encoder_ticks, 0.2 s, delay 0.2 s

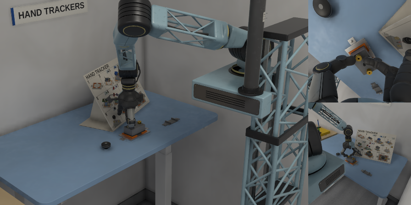R joints -65 70 -54 121 89 50 -11, 554 181 907, 0 0 -100, 79 -61 0, 19, tips 0 -22 158, 30 125 157, 0 20 160, -30 125 157. Torso joints 693. Base. Camera -758 1565 1791, 60 -71 -38, -77 -64 0
1307,2842,1431,3428,3063,2615,1919,19,0,-22,158,30,125,157,0,20,160,-30,125,157,693,0,0,2048

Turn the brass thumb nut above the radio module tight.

1306,2844,1428,3429,3065,2619,2041,10,0,-21,158,30,125,157,0,12,160,-30,124,157,693,0,0,2048
